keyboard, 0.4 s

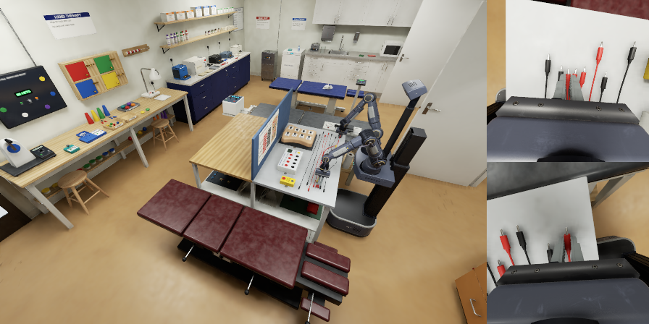R 1067 1255 1911, 18 94 28, 85 0 -53, 11. L 613 1220 1163, -13 94 -31, -92 0 39, 8. Base. Camera 1270, -1 64 77, 100 2 0

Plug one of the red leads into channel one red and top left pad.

R> a3 r7 s2 i12 l8 z15 L> a12 f25 s25
